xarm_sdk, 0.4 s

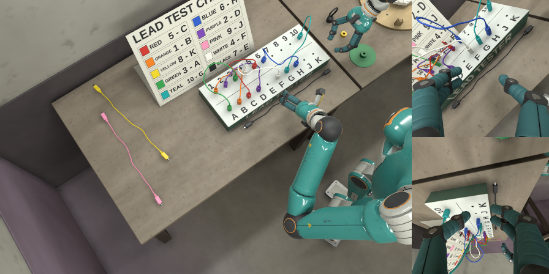R 468 -227 118, 20 47 -86, -92 39 0, 35, tips 0 -27 145, 12 26 147, -12 25 146. L 449 40 120, 59 -40 -70, -79 -46 -40, 66, tips 0 42 145, 12 -41 146, -12 -41 146. Base. Camera 327 643 1351, 21 -24 -95, -77 -64 0
right.set_servo_cartesian([468.0, -227.3, 117.8, -179.9, 31.0, -113.1])
right.set_gripper_position(237)
right.move_thumb(0.0, -26.8, 145.4)
right.move_index(11.5, 25.6, 146.7)
right.move_middle(-11.5, 25.5, 146.3)
left.set_servo_cartesian([449.0, 40.5, 120.3, -150.1, -36.0, -78.3])
left.set_gripper_position(443)
left.move_thumb(0.0, 42.2, 145.4)
left.move_index(11.5, -40.7, 146.5)
left.move_middle(-11.5, -40.7, 146.5)
base.move(0.0, 0.0, 0.0)

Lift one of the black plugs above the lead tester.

right.set_servo_cartesian([467.9, -227.5, 117.6, -179.9, 31.0, -113.1])
right.set_gripper_position(240)
right.move_middle(-11.5, 25.6, 146.2)
left.set_servo_cartesian([451.3, 77.8, 118.7, -156.7, -22.9, -84.9])
left.set_gripper_position(566)
left.move_thumb(0.0, 49.9, 145.5)
left.move_index(11.5, -48.1, 146.6)
left.move_middle(-11.5, -48.1, 146.5)
